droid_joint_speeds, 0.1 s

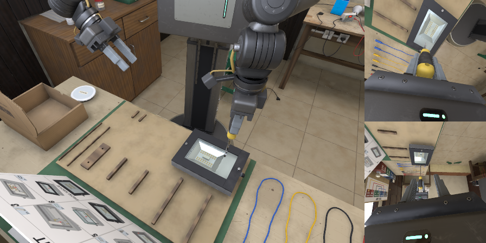R joints 97 53 -80 124 -54 18 77, 463 -138 307, 7 72 -69, -99 -4 -14, 44. L joints 123 20 -126 101 -61 26 -100, 537 188 238, 0 -1 -100, -100 -4 0, 32. Torso joints 716. Base. Camera 938 155 651, -65 -18 -74, -29 96 3

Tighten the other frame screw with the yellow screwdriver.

[0.01, 0.03, 0.01, 0.02, 0.00, 0.02, 0.00, 0.60, -0.14, 0.24, 0.13, -0.07, -0.26, -0.17, 1.71, 1.00, -0.004, 0.000, 0.000, 0.00]
